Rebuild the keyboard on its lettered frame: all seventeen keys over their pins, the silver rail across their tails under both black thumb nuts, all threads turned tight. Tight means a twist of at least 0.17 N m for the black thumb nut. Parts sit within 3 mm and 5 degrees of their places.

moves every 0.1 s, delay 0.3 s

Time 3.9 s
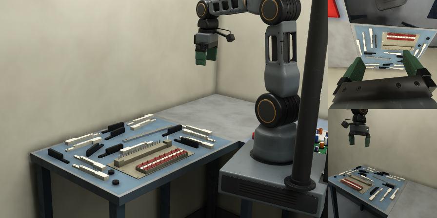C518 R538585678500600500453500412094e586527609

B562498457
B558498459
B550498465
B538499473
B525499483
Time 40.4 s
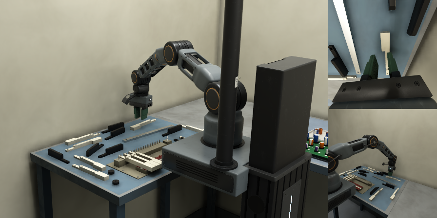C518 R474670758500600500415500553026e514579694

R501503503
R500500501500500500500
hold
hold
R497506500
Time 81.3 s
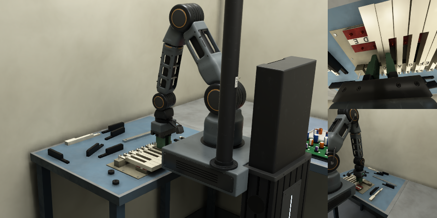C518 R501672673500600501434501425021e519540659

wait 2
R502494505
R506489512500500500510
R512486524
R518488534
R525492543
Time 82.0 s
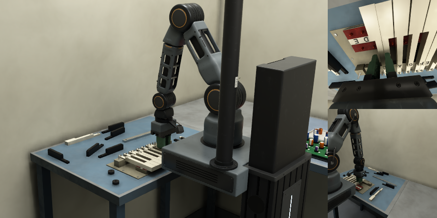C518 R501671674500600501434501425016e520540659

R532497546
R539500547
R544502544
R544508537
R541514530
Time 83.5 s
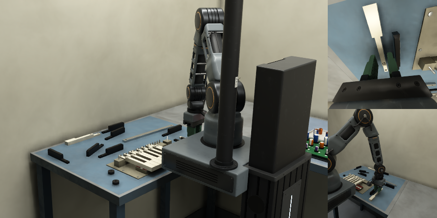C518 R534674711500600500434500425026e542545681

R501510500
R500504500
hold
hold
R500500500500500499474
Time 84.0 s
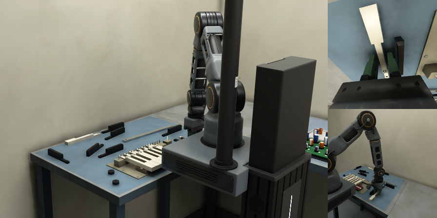C518 R534680711500600500434500425026e541549685

hold
R500500500500500500500
hold
hold
hold
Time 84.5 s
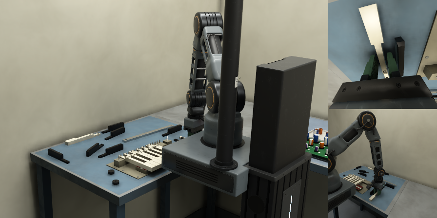C518 R534680711501600500434500425021e541550685

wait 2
R499489499
R495477497
R487465491
R477461484
R466470474
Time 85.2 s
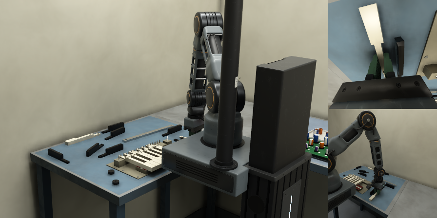C518 R534679711500600500434500425012e541548684

R460485465
R458496459
R461500456
R468506457
R476511462
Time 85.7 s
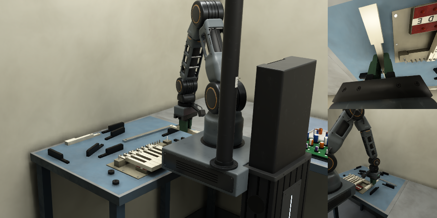C518 R521664700501600501434501425012e537537667

R485514473
R491514483
R496509492
hold
hold
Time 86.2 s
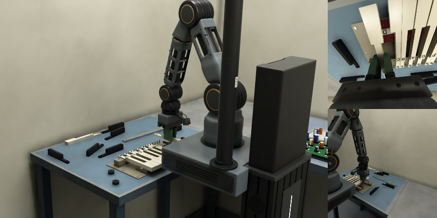C518 R507667680501600501434501425012e527537660

R500500500
hold
R500502499
R500503499
R500503500
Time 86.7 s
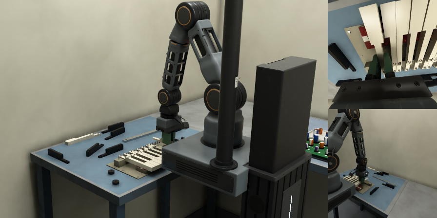C518 R506669678500600500434500425012e524538660

R500504500
R500504500
R500504500
R500504500
R500505500
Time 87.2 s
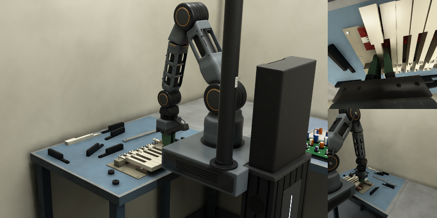C518 R506671678500600500434500425012e523539661

R499504500
R500504500
R500504500
R500504500
hold
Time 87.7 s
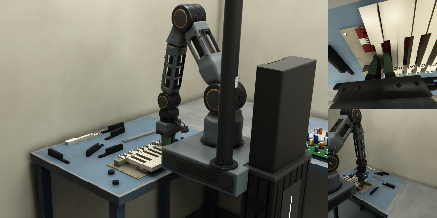C518 R506673678500600500434501425012e521541663

R500501500
hold
hold
R500500500500500500510
R500500500500500500505
hold
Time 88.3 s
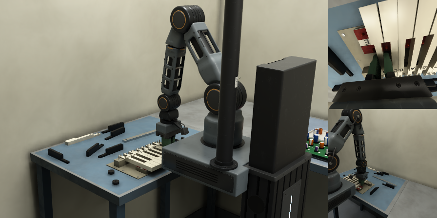C518 R506675678500600500434500425012e520542664

hold
hold
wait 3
R499492501500501500500
R496484502500502500500
R489480508500507500500
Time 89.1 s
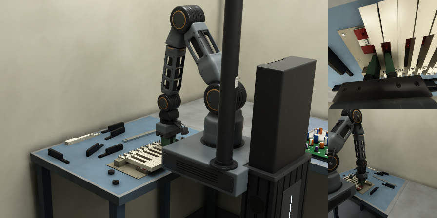C518 R506675678500600500434500425017e520542664

R479481514500512500540
R466489522500518500540
R457496527500523500540
R451500530500526500540
R449500529500527500540
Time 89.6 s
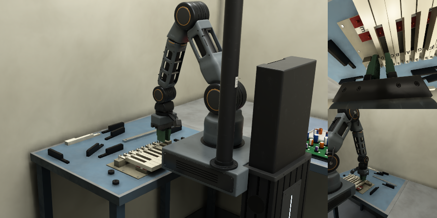C518 R499667682500600500425501434017e524539660

R447500528500528500540
R445500527500528501532
R445500524500527501500
R444499523500528501500
R443500522500528501500
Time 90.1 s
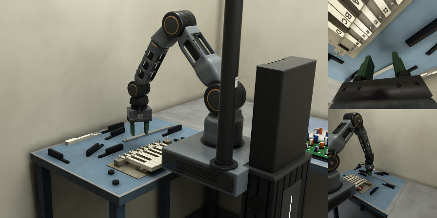C518 R473667697501600500403501477051e513547665

R442500521500528501500
R441500519500528501500
R442501517500527501500
R447507514501524501500
R454514511501521501500
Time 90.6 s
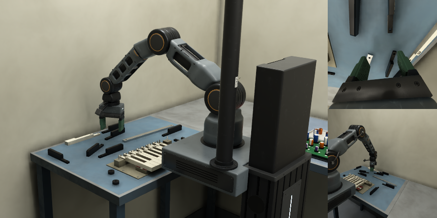C518 R442667708501600499404501528070e500563670

R467518507500515501500
R479518505500510501500
R490512503
hold
hold
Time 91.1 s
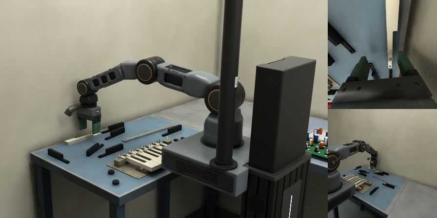C518 R419672713501600500421501561070e488592672

hold
R498509499500503500500
R497518497500505500500
R498518497
R499510500500501500500
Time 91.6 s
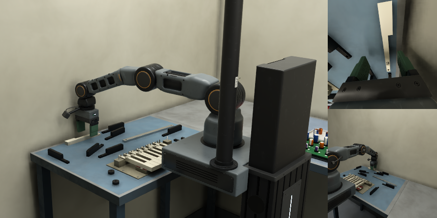C518 R418674714500600500422500563070e487599672

R500504500
hold
R500500500
R500500500500500500460
R500500500500500500460
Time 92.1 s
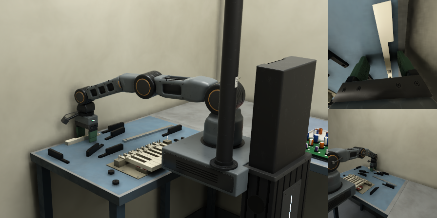C518 R417681713500600500425500566070e487606672

R500500500500500500460
R500499500500500500460
R500500500500500500460
R500500500500500500460
R500500500500500500460
hold
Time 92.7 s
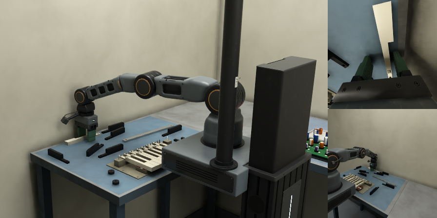C518 R417681713500600500425500566049e487606672

hold
hold
hold
hold
R507489500500497500500
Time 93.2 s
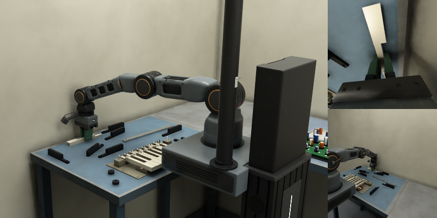C518 R417681713500600500425500566012e487606672

R515478500500494500500
R527466499500489501500
R538465497500484500500
R549471496500479500500
R557485493500475499500
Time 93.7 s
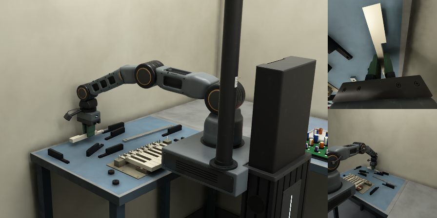C518 R421675713500600500421500562012e487596672

R560496491500474499500
R561500488500473499500
R560500486500473499500
R558500484500473499500
R556500482500473499500
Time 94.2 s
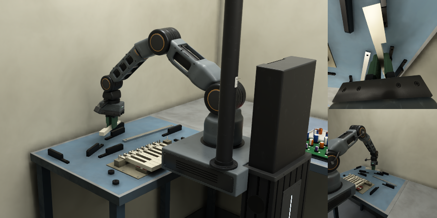C518 R448665710499600500403499525012e500564671

R556501480500473499500
R555501478500473499500
R553501476500473499500
R552500474500473499500
R550500473500474499500
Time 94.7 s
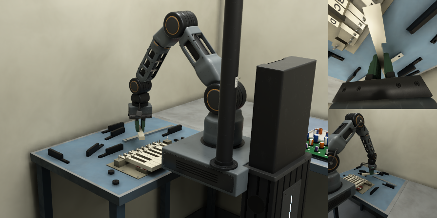C518 R478665701499600501403500476012e514548667

R544504473499476499500
R539508475499478499500
R528511481500484499500
R517510488500490500500
R508507494500495500500
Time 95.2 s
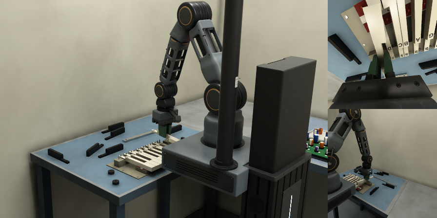C518 R504666688500600500424500435012e526539663

R503503498500498500500
hold
hold
hold
R500501501
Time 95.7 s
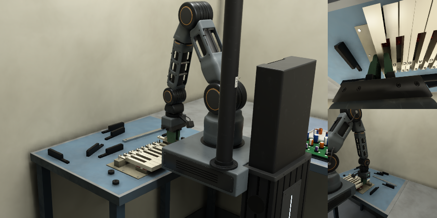C518 R511670683500600500434500425012e527539664

R500502500
R500503500
R500504500
R500504500
R500504500
R499504500
R499504500
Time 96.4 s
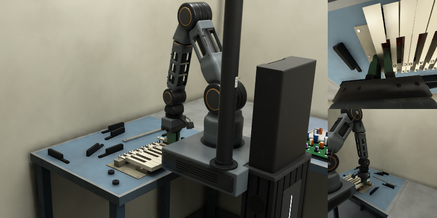C518 R511671683500600500434500425012e527540665

R500504500
R500504500
R500505500
R500504500
R500503500
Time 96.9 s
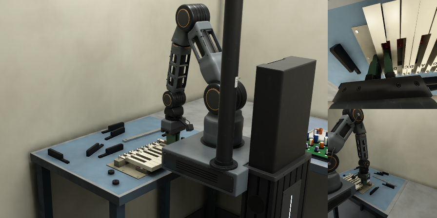C518 R511673683500600500434500425012e525541667

hold
hold
R500500500500500500500
hold
hold
